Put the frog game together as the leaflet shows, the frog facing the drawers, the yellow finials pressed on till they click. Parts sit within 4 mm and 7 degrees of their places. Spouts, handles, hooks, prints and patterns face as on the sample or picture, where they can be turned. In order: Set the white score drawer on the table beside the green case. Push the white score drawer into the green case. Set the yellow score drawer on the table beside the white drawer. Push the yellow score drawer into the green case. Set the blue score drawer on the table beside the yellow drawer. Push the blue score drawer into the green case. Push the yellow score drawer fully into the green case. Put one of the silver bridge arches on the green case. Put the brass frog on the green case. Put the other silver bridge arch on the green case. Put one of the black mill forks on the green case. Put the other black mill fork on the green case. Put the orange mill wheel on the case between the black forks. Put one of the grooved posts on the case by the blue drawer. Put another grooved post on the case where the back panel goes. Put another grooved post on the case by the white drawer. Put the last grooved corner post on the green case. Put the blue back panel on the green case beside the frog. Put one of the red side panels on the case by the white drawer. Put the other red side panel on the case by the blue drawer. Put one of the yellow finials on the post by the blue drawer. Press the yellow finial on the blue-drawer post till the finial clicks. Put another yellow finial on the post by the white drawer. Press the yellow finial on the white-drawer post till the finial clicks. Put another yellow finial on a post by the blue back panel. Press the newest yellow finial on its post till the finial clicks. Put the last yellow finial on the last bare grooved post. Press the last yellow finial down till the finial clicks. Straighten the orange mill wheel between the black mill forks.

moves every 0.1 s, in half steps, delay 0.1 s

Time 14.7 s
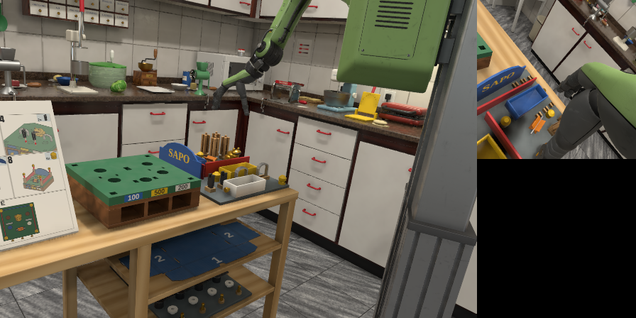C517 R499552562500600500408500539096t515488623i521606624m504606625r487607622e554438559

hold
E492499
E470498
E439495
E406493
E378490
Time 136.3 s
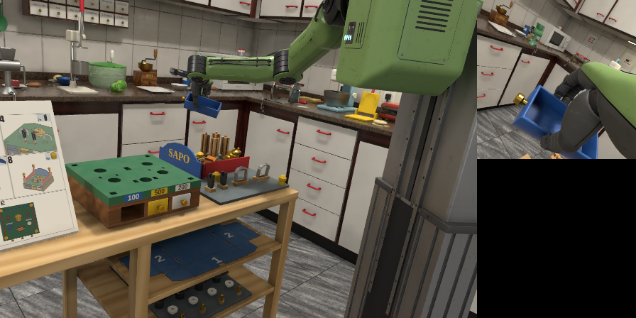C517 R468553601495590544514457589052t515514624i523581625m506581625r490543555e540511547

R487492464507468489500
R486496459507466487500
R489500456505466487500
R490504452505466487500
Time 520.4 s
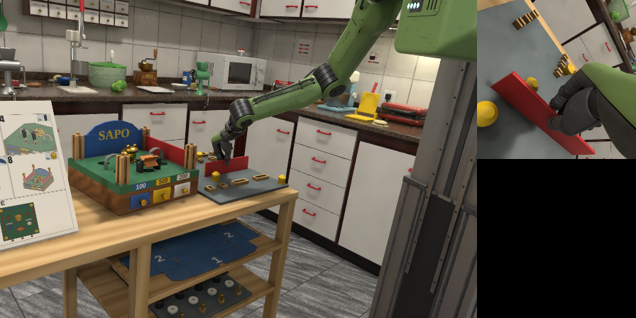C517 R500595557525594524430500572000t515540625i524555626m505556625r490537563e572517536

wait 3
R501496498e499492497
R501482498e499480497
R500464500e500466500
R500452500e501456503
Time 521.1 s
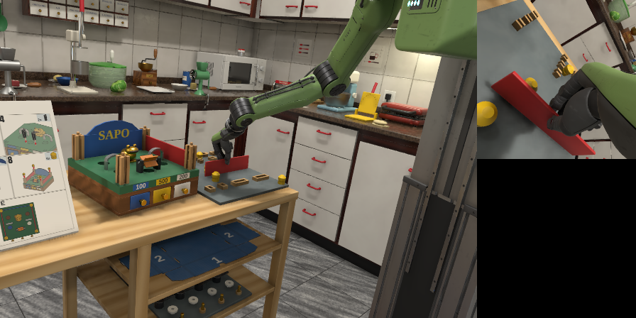C517 R500594557525594524430500572000t515540625i523555626m505556625r490536563e572515536

R500448500e501452503
R500452500e501454503
R500462500e499458497
R500480500e498474495
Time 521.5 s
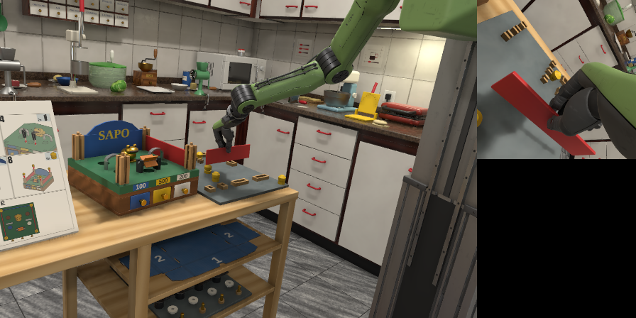C517 R499583557524594524430500572000t515540625i523555626m505556625r490536563e572505537

hold
hold
hold
hold
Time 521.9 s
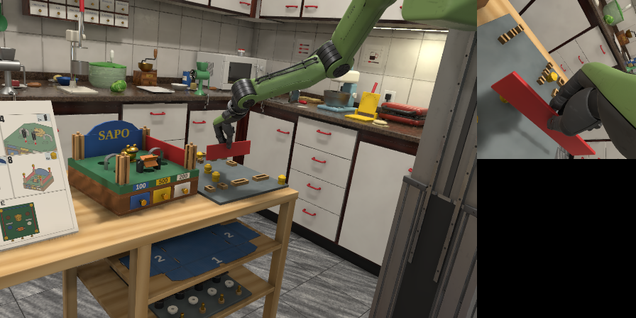C517 R499581557525594524430500572000t515540625i523555626m505556625r490536563e571502536

R501496503
R499478513505496504500
R496460529507492508500
R492458551508484512500
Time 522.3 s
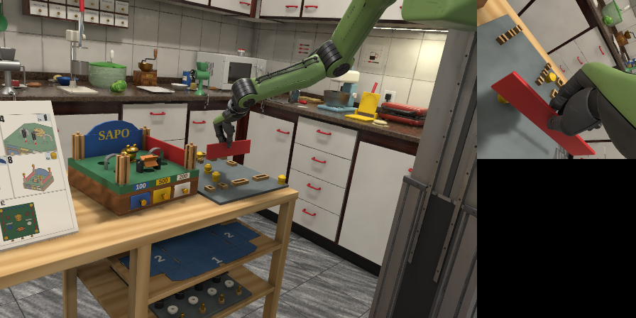C517 R499579558523594525430498571000t515540625i523555626m505556625r490536563e572500538

R490464572507476514500
R489464583505472513500
R488460580503470512500
R488456571498468510500
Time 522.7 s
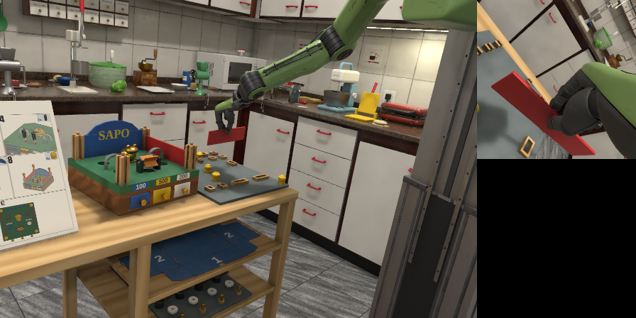C517 R497571573509594533420487558000t515540625i523555626m505556625r490536563e574487549

R489456563496468505500
R490454557494470499500
R490454551494470495500
R490456542492470490500
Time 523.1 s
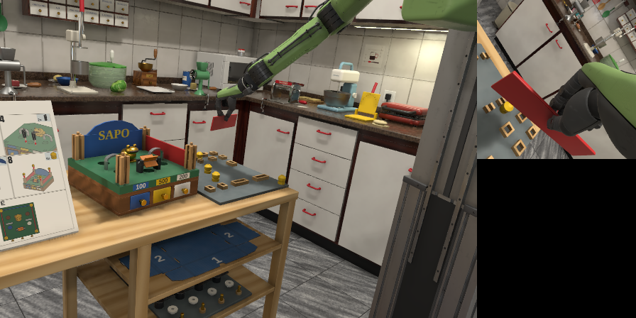C517 R494561587497595532409485538000t515540625i523555626m505556625r490536563e570468559

R492460532489472486500
R493468521486476487500
R496474514485476489500
R498478510483476494500
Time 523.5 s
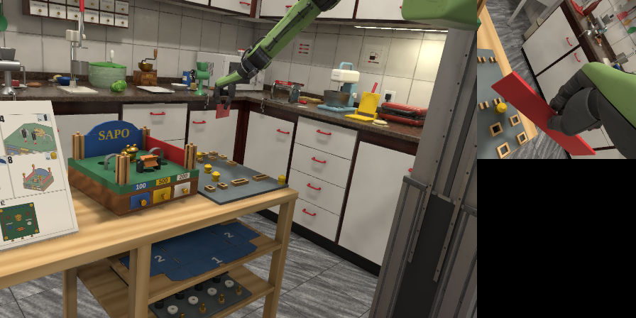C517 R492553594500597523402495519000t515540625i523555626m505556625r490536563e561453561

R500478509483474499500
R503476508486472502500
R502472505488470503500
R504468500488468501500
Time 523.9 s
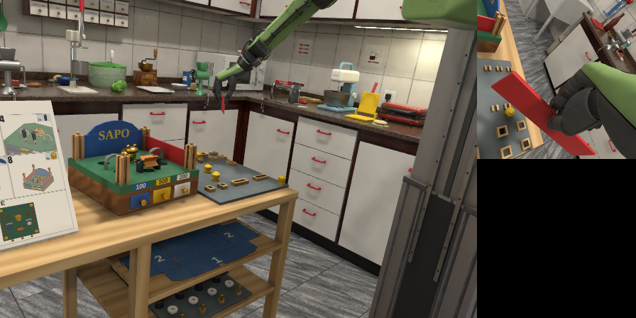C517 R492548596499599512400499500000t515540625i523555626m505556625r490536563e560452560

R508466493490468498500
R508466488494470495500
R507470484494474493500
R508478482495480491500
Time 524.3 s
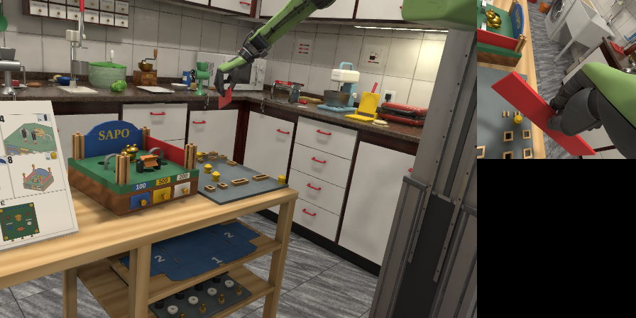C517 R493542595498600504403499477000t515540625i523555626m505556625r490536563e559452560

R509486484495484491500
R506492492498490495500
hold
R501498498
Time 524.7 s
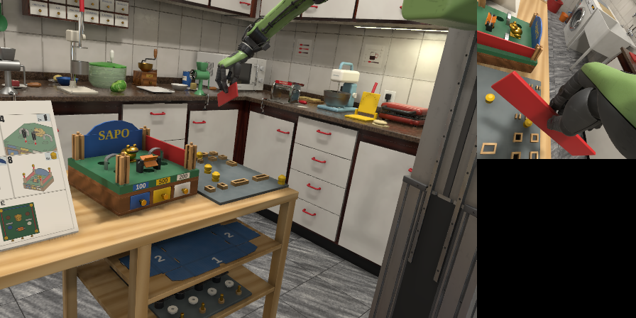C517 R495538592503600501406503465000t515540625i523555626m505556625r490536563e556449560

hold
B500500501
B501500507
B502500518
B504500532
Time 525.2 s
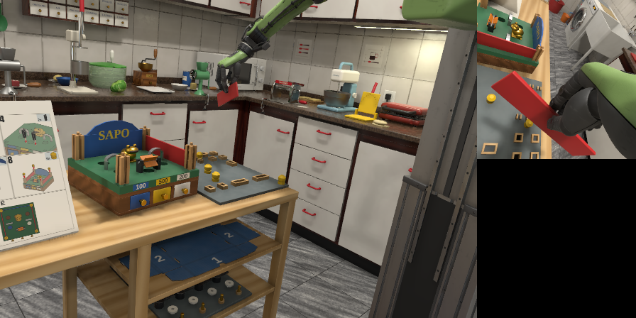C517 R494538591503600501407503464000t515540625i523555626m505556625r490536563e555449559

R494500495 B506500545
R494500495501500498500 B507500555
R494498494 B508500564
B509501570
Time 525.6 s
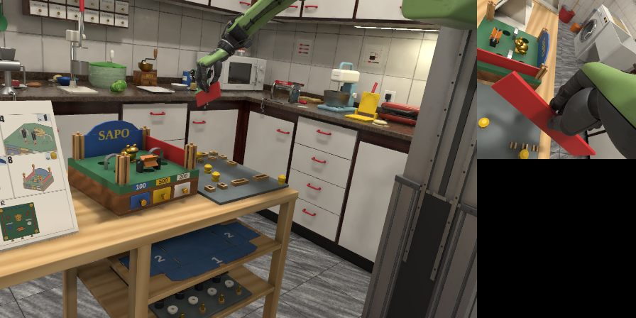C517 R475538575503600501412503453000t515540625i523555626m505556625r490536563e539449551

B510501575
B510501577
B510501577
B510501575
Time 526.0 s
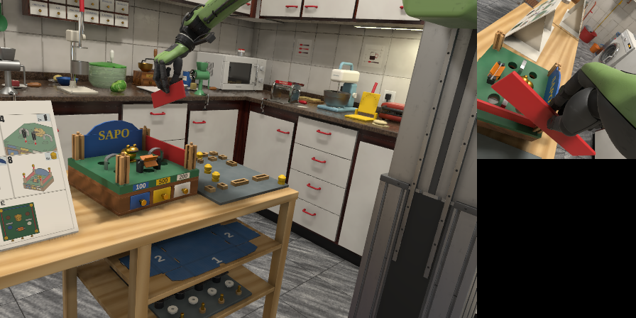C517 R446538540503600502424504435000t515540625i523555626m505556625r490536563e514448530

B509501570
B508500562
B507500553
B506500542
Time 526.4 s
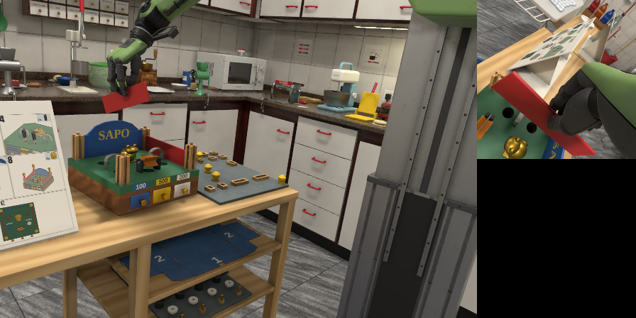C517 R426538501502600503439504421000t515540625i523555626m505556625r490536563e495448506

R502500503 B505500531
R502500503 B503500517
hold
R503498505
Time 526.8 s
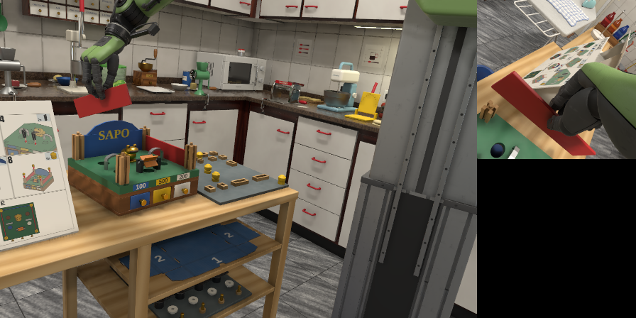C517 R420538481502600503447504415000t515540625i523555626m505556625r490536563e488448493

hold
R501500502
hold
hold
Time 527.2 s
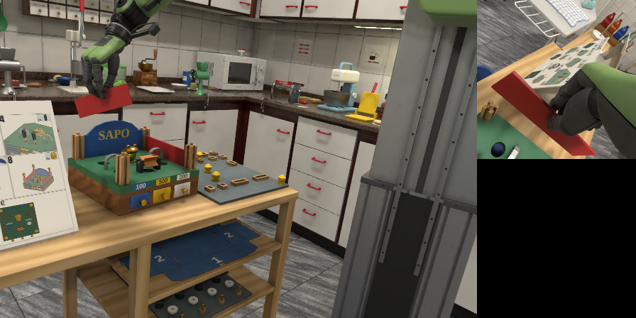C517 R421538483502600503447504415000t515540625i523555626m505556625r490536563e488449494

hold
hold
R500514500503504505500
R497530499507510508500
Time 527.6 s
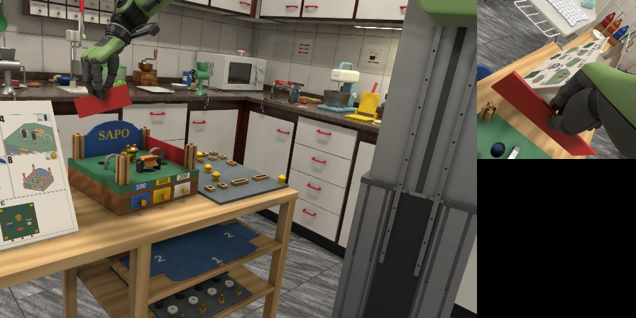C517 R420538482502600503447504415000t515540625i523555626m505556625r490536563e488449494

R495536498508516511500
R494536501509518513500
R496536500509516516500
R501536497509512518500
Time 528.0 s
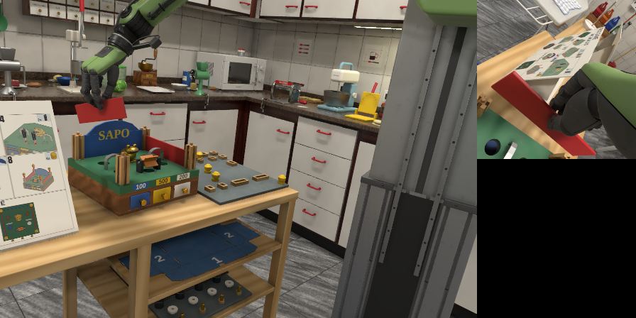C517 R419545483495599509438504421000t515540625i523555626m505556625r490536563e490450495

R507538496511506517500
R511536494510502519500
R509534495508500519500
R508530498505500513500
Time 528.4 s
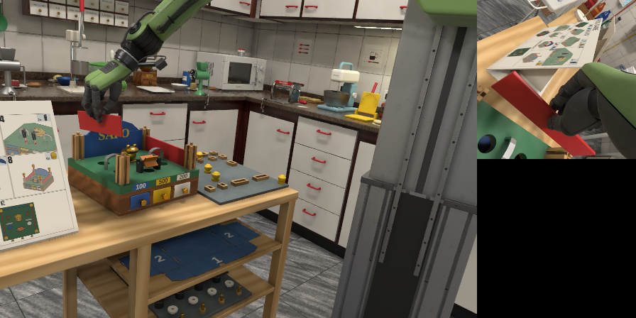C517 R420553482483597517434501425000t515540625i523555626m505556625r490536563e493455499

R506524499503500510500
R504518498499498507500
R501510497500498504500
R502502499
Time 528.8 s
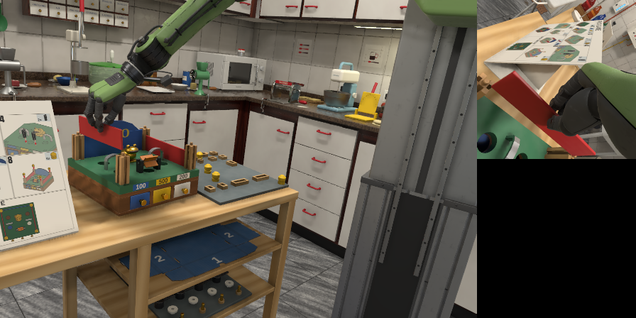C517 R421559482475595519434497425000t515540625i523555626m505556625r490536563e497462501

hold
hold
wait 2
R501500502
hold
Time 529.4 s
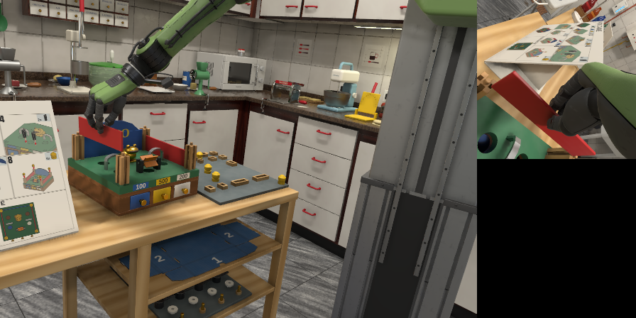C517 R421559482474595519434497425000t515540625i523555626m505556625r490536563e498462502

hold
hold
R500500500498500501500
R502502499
R502502499498500501500
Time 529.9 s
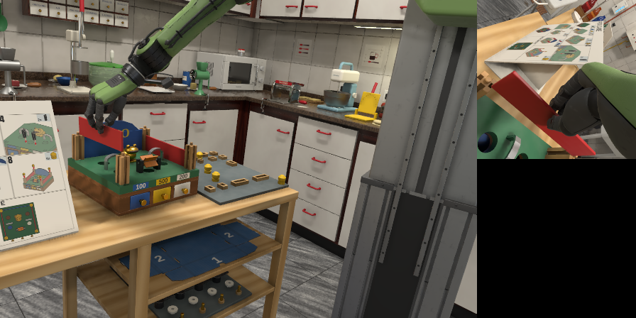C517 R421559482474595519434497425000t515540625i523555626m505556625r490536563e498462502

hold
hold
hold
R499498498
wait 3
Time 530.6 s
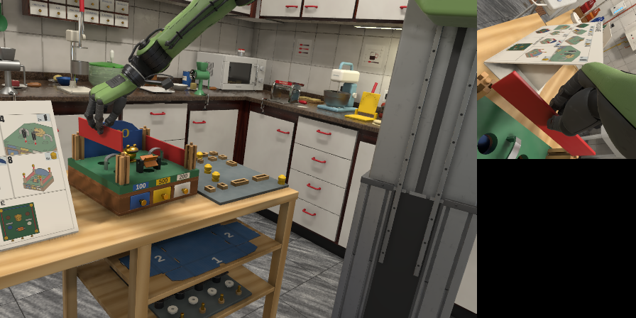C517 R421560482474595518434496425000t515540625i523555626m505556625r490536563e498463502

R502500499
R502502499501500502500
R502506499502500504500
R504508498
R504508498499500503500
R502508499500500504500
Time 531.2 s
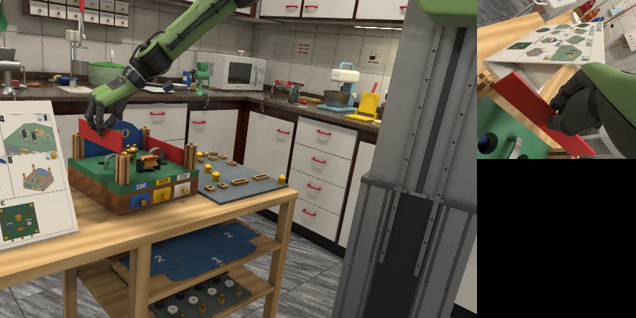C517 R421561482472594519434496425000t515540625i523555626m505556625r490536563e499465502

R502506499
hold
hold
hold
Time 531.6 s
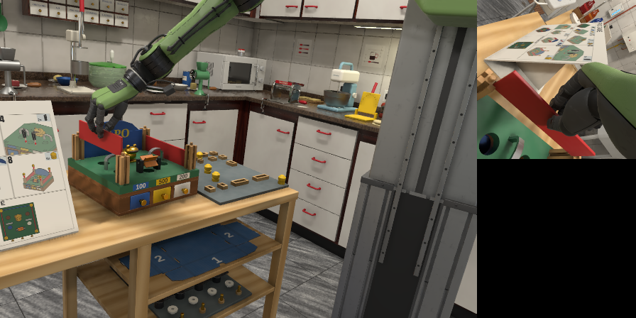C517 R421562482471594519435495425000t515540625i523555626m505555625r490536563e500467502

R501504502
R501516502e500518500
R500532500e500534500
R500546500e502548499
R498554501e504556500
